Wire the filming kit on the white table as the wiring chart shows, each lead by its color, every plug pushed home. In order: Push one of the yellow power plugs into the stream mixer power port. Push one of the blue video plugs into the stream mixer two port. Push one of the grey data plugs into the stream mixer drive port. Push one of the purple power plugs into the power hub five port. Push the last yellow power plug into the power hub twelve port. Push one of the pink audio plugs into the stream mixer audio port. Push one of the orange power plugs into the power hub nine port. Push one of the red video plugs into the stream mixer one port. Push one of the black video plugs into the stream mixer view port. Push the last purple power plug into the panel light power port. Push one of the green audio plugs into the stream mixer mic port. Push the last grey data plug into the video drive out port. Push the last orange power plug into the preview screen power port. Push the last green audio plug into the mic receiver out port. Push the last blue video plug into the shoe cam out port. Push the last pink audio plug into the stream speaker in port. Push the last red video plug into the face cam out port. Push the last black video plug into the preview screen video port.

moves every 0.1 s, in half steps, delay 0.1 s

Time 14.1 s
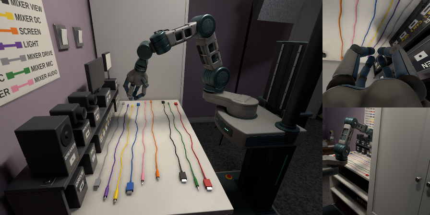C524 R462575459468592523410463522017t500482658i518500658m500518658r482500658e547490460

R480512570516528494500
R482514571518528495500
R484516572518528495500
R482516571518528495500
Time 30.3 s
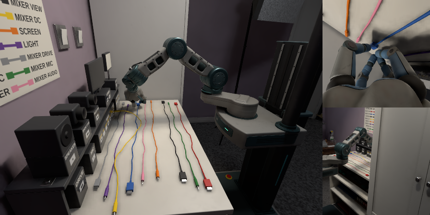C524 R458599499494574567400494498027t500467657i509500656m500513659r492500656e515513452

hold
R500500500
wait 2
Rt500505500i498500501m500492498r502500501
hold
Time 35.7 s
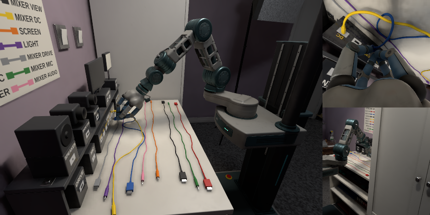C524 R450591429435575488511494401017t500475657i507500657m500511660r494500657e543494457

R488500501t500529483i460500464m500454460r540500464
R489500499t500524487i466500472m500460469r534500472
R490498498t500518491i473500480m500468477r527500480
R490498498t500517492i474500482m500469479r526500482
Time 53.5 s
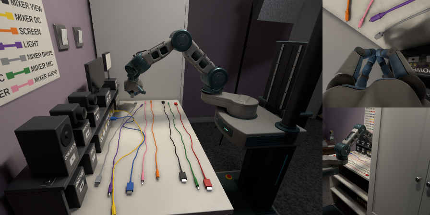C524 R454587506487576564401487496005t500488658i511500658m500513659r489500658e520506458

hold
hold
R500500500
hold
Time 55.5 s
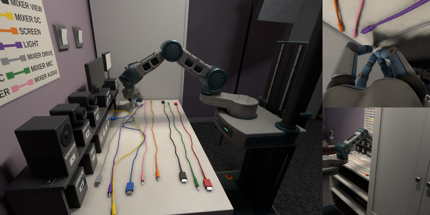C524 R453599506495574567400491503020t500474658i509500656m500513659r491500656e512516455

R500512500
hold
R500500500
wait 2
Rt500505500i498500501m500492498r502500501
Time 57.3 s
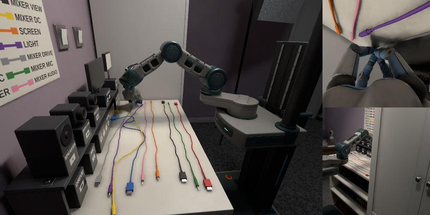C524 R453601506495574567400491503012t500479658i507500658m500511660r494500657e511517455

R500484500
R500468500
R500458500
R500468500
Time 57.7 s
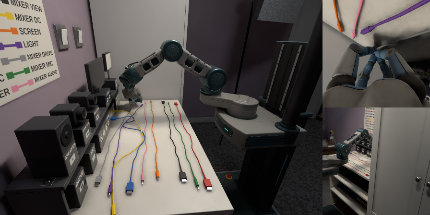C524 R453598506495574567400491503013t500479657i507500658m500511660r494500657e512515455

hold
hold
hold
R509480476500490500500
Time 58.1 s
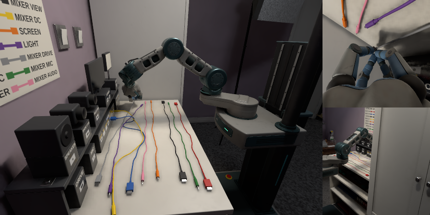C524 R453594506495574567400491503013t500479657i507500658m500511660r494500657e513513455

R518464447501478498500e550454488
R525468423500468500500e560450484
R525488414500464500500t500520489i471500479m500465476r528500480
R524500407501464498500m500466476r527500480
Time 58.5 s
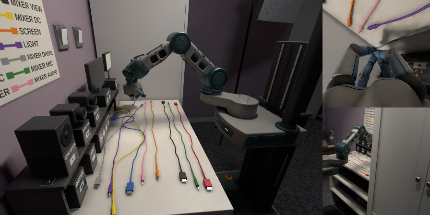C524 R456589496486574566401491489013t500479657i507500658m500511660r494500657e521506452

R523500405499462497500m500465476r528500480
R518500405498462499500i472500480m500466476r527500480
R515500408498462499500i471500479m500465476r528500480
R511500406499462497500m500466476r527500480
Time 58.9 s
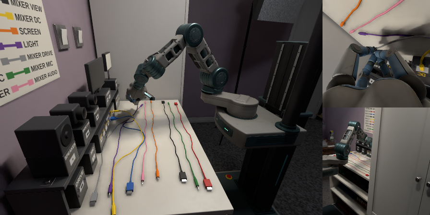C524 R460588476468574559408491462013t500479657i507500658m500511660r494500657e532498447

R511500406501462498500m500465476r528500480
R511500406500462500500t500524487i466500474m500461470r532500475
R511500406498462499500t500520489i471500479m500465476r528500480
R510498408498462499500e530494492
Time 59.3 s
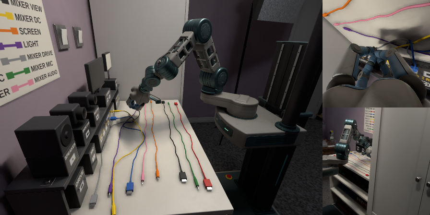C524 R462588456453574548423492437012t500479657i507500658m500511660r494500657e539494442

R510500408498462499500
R510500408500462500500
R509500405501460498500t500518490i474500481m500468478r525500482
R511498406500462500500
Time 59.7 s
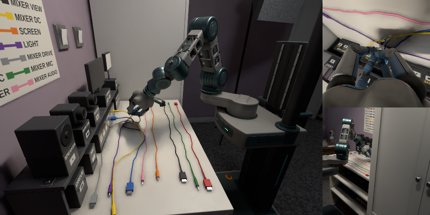C524 R464588436442574533443492418013t500479657i507500658m500511660r494500657e545493440

R510500408498462499500t500522488i469500477m500463473r530500478
R506500408498462499500
R502500406498460499500t500520489i471500479m500465475r528500480
R499498404500460500500t500524487i466500474m500461470r532500475
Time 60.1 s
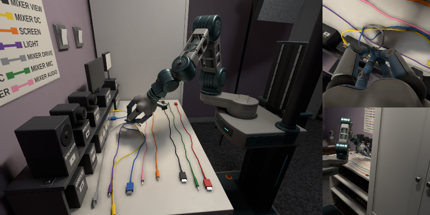C524 R466588415435575516468492406013t500479657i507500657m500511660r494500657e547492436

R493498406500462500500t500527483i462500468m500456464r536500469
R486502407500462500500t500530481i458500463m500453458r540500464
R477504414498464499500t500527484i462500469m500457465r536500470
R458510438498476499500t500530481i459500463m500453458r540500464
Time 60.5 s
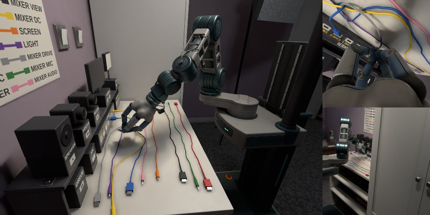C524 R465588394434575497496493400012t500479657i507500657m500511660r494500657e546493432

R443514466500488500500t500533478i455500457m500450452r543500458
R451510488t500536474i452500451m500447446r546500452
R468504498
R482498500
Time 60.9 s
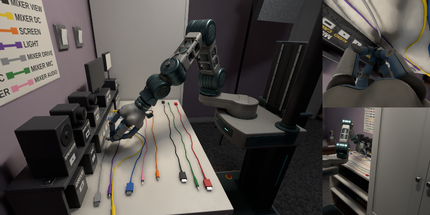C524 R455591385435575489508493401012t500479657i507500657m500510660r495500657e539497428

R487500500t500532479i457500460m500451455r541500461
R489500499t500527483i462500468m500457464r536500469
R489498499t500522488i469500477m500463473r529500478
R487498500t500518491i474500482m500468479r525500483
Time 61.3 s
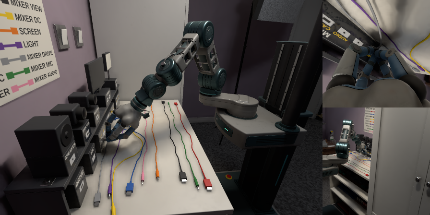C524 R452591385435575489508493401012t500479657i507500657m500511660r495500657e537498427

R487498500t500522488i469500477m500463473r529500478
R487498500t500525485i464500471m500458467r534500472
Rt500528482i460500466m500454461r538500467
Rt500532479i457500460m500451455r542500461
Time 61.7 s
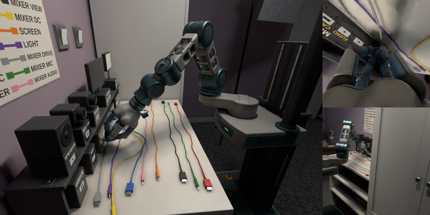C524 R451591385436576490508493401012t500479657i508500658m500511660r494500657e537498427

Rt500534476i454500454m500448449r544500455
Rt500536475i452500451m500447446r546500453
hold
R487500500
R482498500
R479498501
R478498501
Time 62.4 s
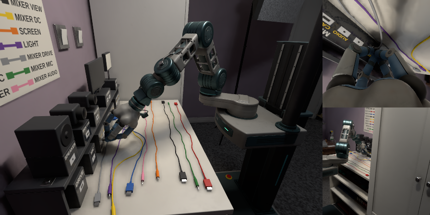C524 R451591385436576490508493401012t500479657i507500657m500510660r495500656e536499427

R480500500
R480498500
hold
R487498500
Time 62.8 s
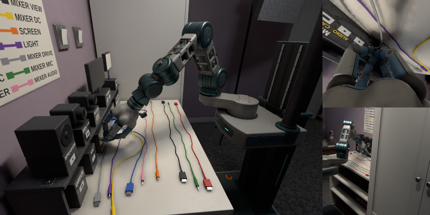C524 R450591385436576490508493401012t500479657i507500657m500510660r495500656e536499427

R496500500
R497500501
R499500502
R497500501
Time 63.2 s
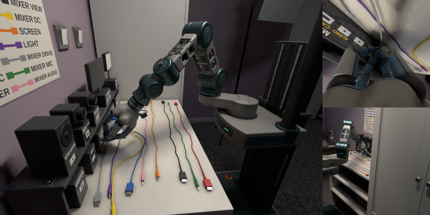C524 R450591385435576490508493401012t500479657i507500657m500510660r495500656e536499427

hold
hold
Rt500498499i488500491m500483489r509500493
Rt500489500i502500498m500499498r500500498
Rt500485500i501500498r500500498
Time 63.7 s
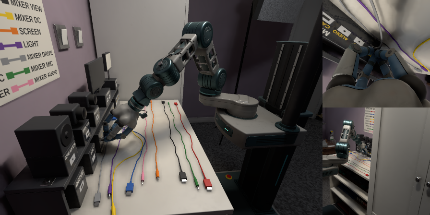C524 R450591385435575489508493401013t500479657i507500657m500511660r494500657e536499427

Rt500489500i497500497
Rt500501500i496500498
Rt500506501
Rt500506501
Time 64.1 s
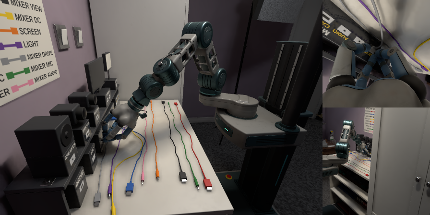C524 R449591384435575489508493401027t500467657i509500656m500514660r492500656e536499427

hold
hold
hold
R512488499
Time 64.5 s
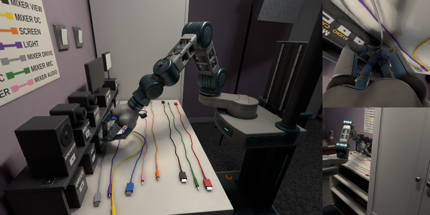C524 R449591385435575489508493401021t500473658i509500656m500514660r492500656e536499427

R526476501500502500500
R547464513498508499500e538478522
R558464527497516501500e547476527
R542476542496526503500
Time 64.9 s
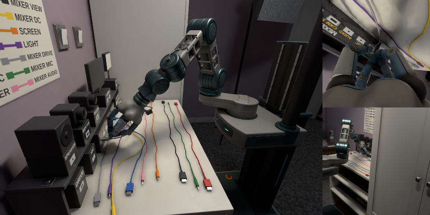C524 R456585386434575491504492400021t500473658i509500656m500514660r492500656e541496430

R518492551494532504500
R505500555494536504500
R504498557494538504500
R505498555494538504500
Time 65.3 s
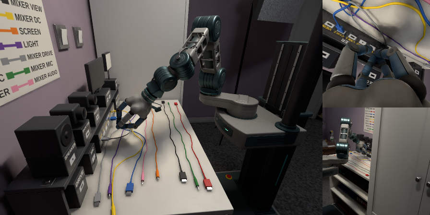C524 R460583398432573504481487403021t500473658i509500656m500514660r492500656e546493432

R503500555494538504500
R504500557494538504500
R504500557494538504500
R503498555493538506500
